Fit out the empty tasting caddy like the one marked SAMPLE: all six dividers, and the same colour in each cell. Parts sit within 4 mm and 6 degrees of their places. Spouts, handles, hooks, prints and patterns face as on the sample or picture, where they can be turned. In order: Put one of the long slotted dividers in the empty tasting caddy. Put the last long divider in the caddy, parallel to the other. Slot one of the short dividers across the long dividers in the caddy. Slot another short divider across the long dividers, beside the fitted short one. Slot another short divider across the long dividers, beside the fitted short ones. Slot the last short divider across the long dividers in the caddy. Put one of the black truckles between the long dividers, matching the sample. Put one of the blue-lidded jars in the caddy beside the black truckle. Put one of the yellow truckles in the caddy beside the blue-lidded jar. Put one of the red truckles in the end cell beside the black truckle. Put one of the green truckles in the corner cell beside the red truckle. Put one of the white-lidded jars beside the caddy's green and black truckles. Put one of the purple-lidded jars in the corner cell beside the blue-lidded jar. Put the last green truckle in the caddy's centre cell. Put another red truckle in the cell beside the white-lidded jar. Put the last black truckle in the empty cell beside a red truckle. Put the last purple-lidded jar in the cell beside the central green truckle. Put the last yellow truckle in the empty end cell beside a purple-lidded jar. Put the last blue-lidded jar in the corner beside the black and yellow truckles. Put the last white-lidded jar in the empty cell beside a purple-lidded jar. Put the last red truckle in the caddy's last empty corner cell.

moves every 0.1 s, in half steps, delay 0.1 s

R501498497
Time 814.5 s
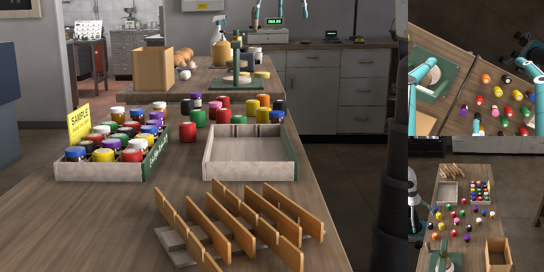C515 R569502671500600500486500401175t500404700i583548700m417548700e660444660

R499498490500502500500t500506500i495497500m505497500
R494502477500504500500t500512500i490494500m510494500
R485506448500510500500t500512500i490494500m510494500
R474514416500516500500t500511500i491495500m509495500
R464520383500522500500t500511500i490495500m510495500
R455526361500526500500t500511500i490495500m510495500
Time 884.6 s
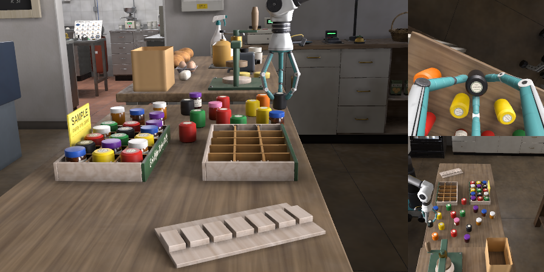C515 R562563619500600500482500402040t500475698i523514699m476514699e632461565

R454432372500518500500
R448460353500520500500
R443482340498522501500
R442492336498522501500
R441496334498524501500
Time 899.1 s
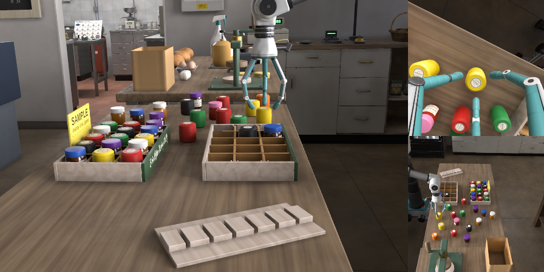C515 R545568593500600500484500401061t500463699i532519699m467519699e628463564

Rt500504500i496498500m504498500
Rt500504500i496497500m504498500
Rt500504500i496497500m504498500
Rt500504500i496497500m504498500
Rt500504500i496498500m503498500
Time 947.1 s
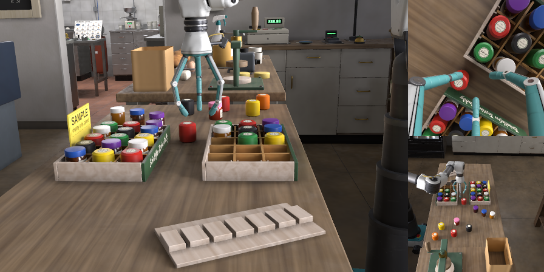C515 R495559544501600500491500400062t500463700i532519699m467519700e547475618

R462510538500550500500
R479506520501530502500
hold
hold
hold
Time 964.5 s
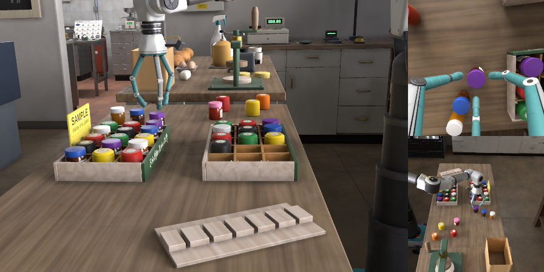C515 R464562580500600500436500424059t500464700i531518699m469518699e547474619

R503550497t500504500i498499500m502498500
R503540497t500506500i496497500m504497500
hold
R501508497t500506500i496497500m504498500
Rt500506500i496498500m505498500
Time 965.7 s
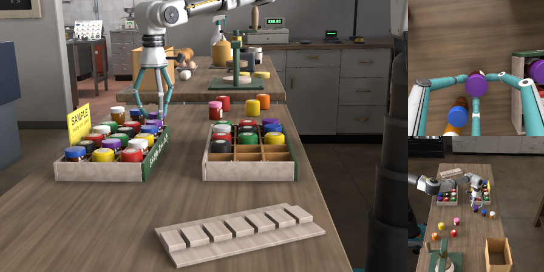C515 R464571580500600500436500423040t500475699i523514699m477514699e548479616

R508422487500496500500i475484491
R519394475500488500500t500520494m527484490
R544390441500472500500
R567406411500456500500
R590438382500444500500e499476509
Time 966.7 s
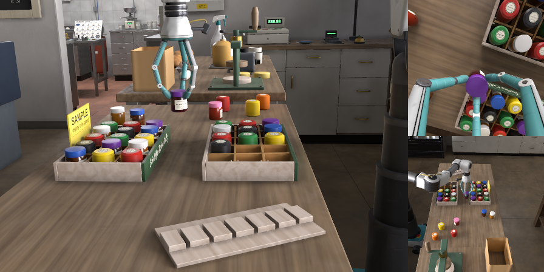C515 R485550552499600500479500402039t500476699i523513699m477514699e547469620

R612500354500428500500i474485490m526483490
R611502352500428500500
R612504354499430498500
R610506354499430498500e480504408
R604508363499434498500
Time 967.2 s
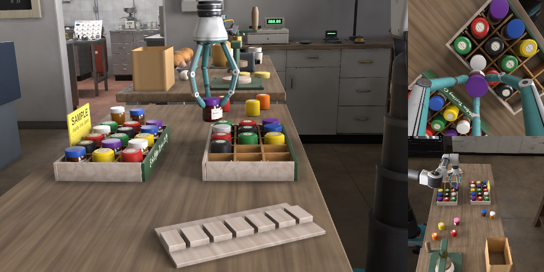C515 R507550523499600500528500404039t500476699i523514699m477514699e543471607

R594510375498438501500
R575508402498452501500
R555508429498466501500
R533504460500480500500
hold
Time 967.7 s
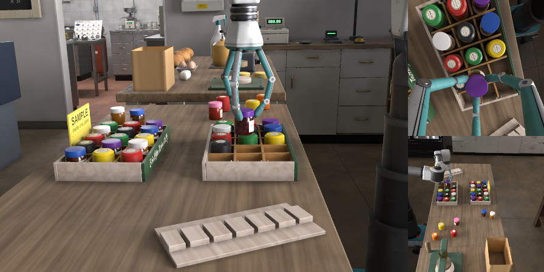C515 R524552500500600500562500422039t500476699i523514699m477514699e540472590

hold
hold
hold
R500516500t500516496i478487493m523487492
R498536501t500514497i481489494m520488493
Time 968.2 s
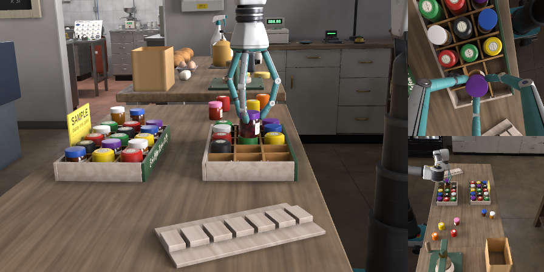C515 R526553498500600500566500425039t500476699i523514699m477514699e540472588

R498564501t500512497i483490494m518489494
R500580500t500512497i485491495m517490494
R503576497t500511498i486491496m516491495
R502560499500500500500t500508498i490494497m512493496
R503538497t500503499i496498499m504498499
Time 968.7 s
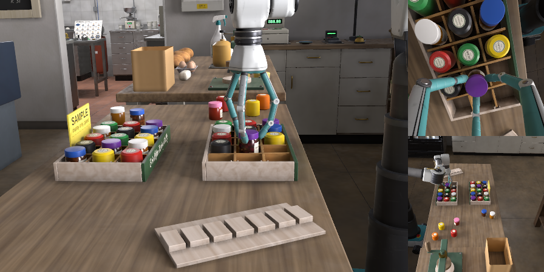C515 R526565498500600500566500424039t500475699i523514699m477514699e542478588

Rt500500499i500501500m499500500
Rt500499500i501501500m499501500
R501500497t500498500i501501500m498501500
Rt500498500i502501500m498501500
Rt500496500i503502500m497502500
Rt500496500m498501500
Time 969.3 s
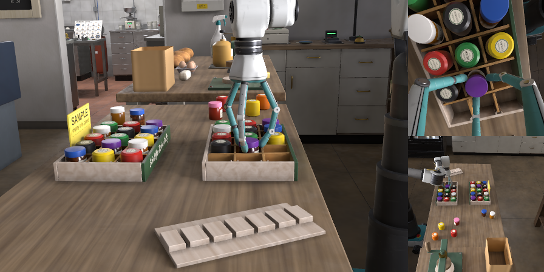C515 R526569498500600500566500424046t500472699i525515699m474515699e542481587

Ri502500500
R501496497t500498500
R501484497
R503468501
R503446516
R507434540t500497500i503502500m497501500e493460542
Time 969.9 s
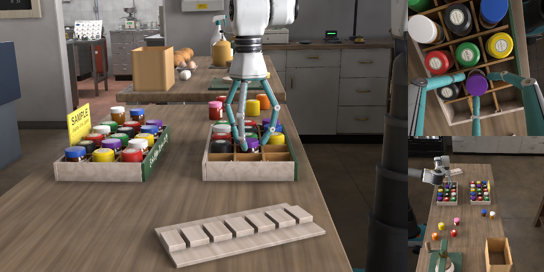C515 R525567498500600500566500425051t500468699i528516699m472516699e542480588

R511438578t500495500i504503500m495502500e498456585
R515452617
R519472647502498499500
R521486661
R523494665
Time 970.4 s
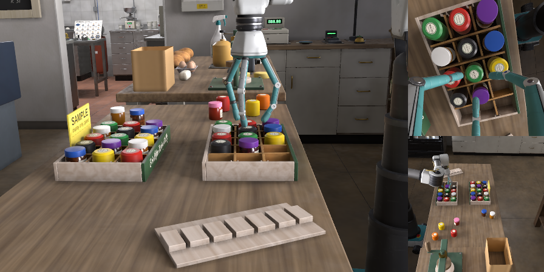C515 R527557514500600499566500425061t500463699i532519699m468518699e543473605

R523496665
R523498665
R523498665502498499500
R523498665e595480643
R523500665e603472635
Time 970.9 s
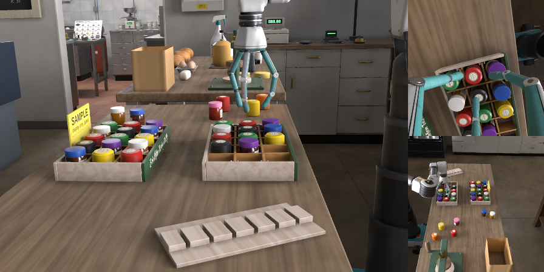C515 R531557548499600500567500425061t500463699i532519699m468518699e555471635

R522500663e614474629
R522502663e621474618
R522502663500498500500
R523504665
R523506665
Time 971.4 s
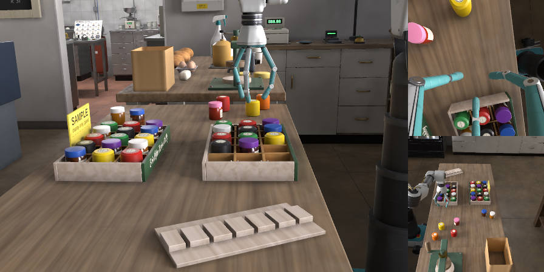C515 R535557581500600500567500426061t500463699i532519699m468518699e577466660

R522508663502498499500
R521512655
R519514641
R515514611
R510510577
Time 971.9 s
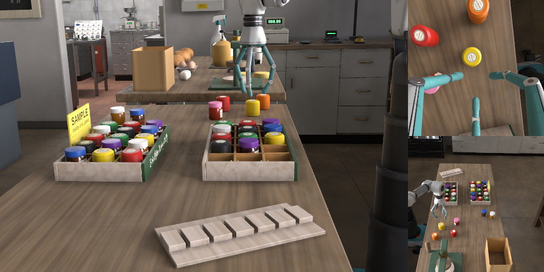C515 R539560613500600500568500427061t500463699i532519699m468518699e603464675

R505506542
hold
hold
hold
hold
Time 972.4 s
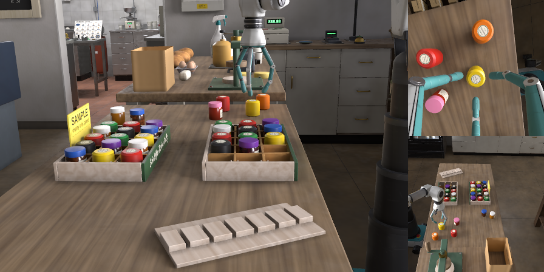C515 R540561623500600500568500427061t500463699i532519699m468518699e610463677

hold
R503516497
R501534497
R501550497e491510497
R501552497t500502500i498499500m502499500
R501540497t500504500i496498500m504498500
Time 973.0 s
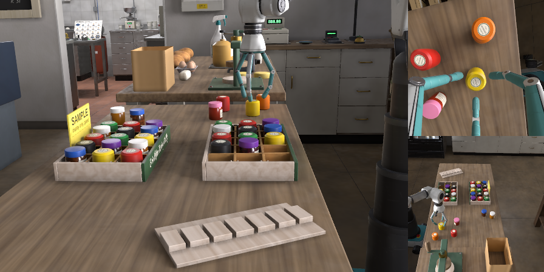C515 R540567623500600500568500427061t500463699i532519699m468518699e609465676

R501524497m504498500
Rt500504500i496497500m504498500
Rt500504500i496497500m504498500
Rt500504500m504498500
Rt500504500i496498500m504498500
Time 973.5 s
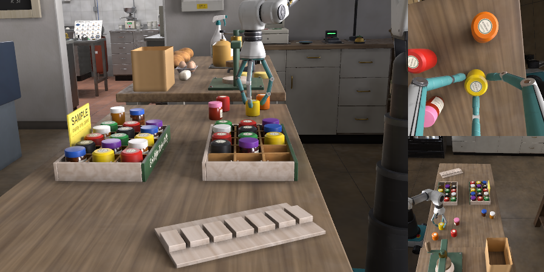C515 R540571623500600500568500427048t500469699i526515699m473515699e607466676

Rt500504500i496498500m504498500
Rt500500501i499500500m501499500
R503496497t500507498i490494497m511494497
R503482497t500515495i480488493m521488493
R501462496t500521493i474485490m527485490
R500426487
R499398471t500518495i475485491
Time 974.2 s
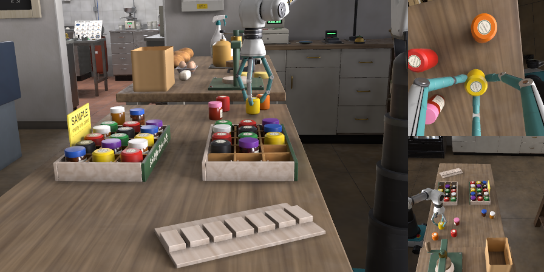C515 R540568623500600500568500427040t500474698i523514699m477514699e608465676

R493392433m525484491
R491406396
R487436359e402488463
R483464339e377496446
R484484329
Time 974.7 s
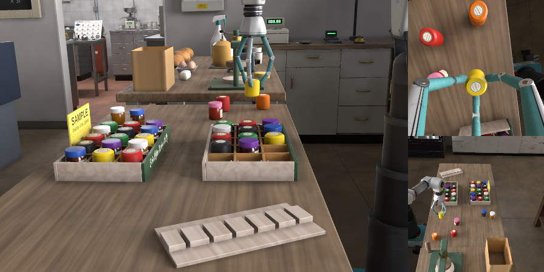C515 R538551607500600500568500427040t500474698i523513699m477513699e601461674

R484492324500502500500
R486496322
R484496322
R484498322e378514384
R484498322e385512374
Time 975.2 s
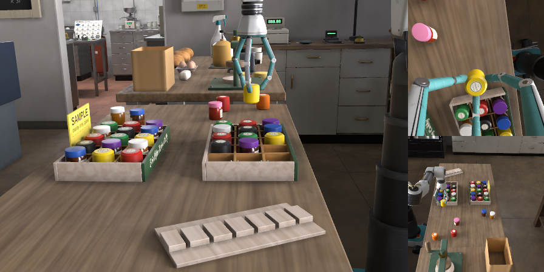C515 R534550572500600501567501426040t500474698i523513699m477513699e572463657

R486498322e395512366
R486498322498502501500e407518358
R486498322e418516354
R484498322e429514348
R484500322e440514343
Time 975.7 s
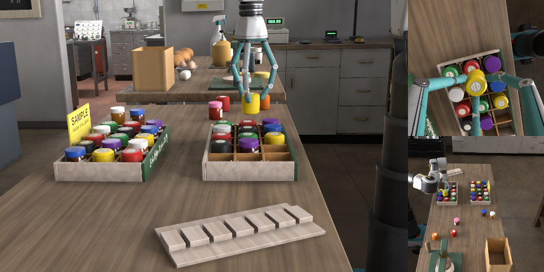C515 R530550537500600501567500426040t500474698i523513699m477513699e550466629

R484502322e452512341
R486504322
R484504324498502501500
R487506332
R487508346
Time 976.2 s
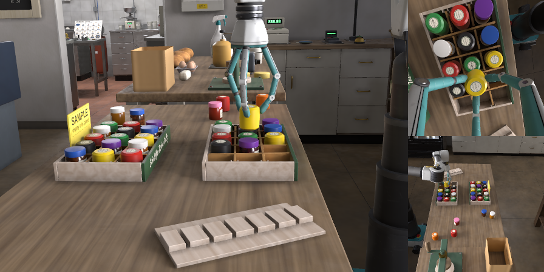C515 R527551503501600500566500425040t500474698i523513699m477513699e540469596

R491508377
R494506411
R498502450
R499500477
hold
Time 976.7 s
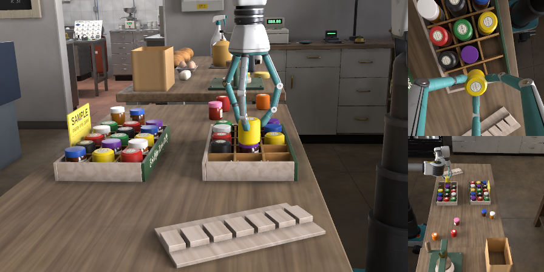C515 R525553482501600500566500425040t500474698i523513699m477513699e541471573

R501498497
hold
hold
R504516501t500514497i479488493m521487493
R505536503499500503500t500512498i482489495m518489494
R505562503t500510498i484490495m516490495
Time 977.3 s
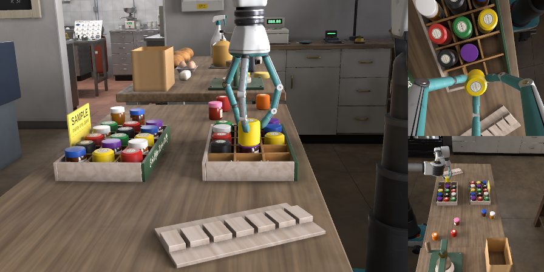C515 R525554482500600500566500425040t500474698i523513699m477513699e541471572

R503576501t500510498i486491496m515492495e508536498
R502574499t500509498i487492496m514493496
R502558499t500507498i490495497m510495497
R502536499t500502499i496498499m503498499
R502518499t500499500i500501500m499500500
